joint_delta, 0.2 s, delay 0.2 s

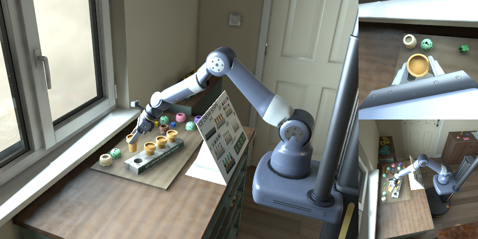R joints 4 61 63 35 28 -56, 743 14 136, 53 24 -82, 41 -91 0, 53. Torso joints 575. Base. Camera 36 1200 900, 34 -83 -44, -92 -38 2

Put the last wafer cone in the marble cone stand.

R484471589608500317496 B500500500
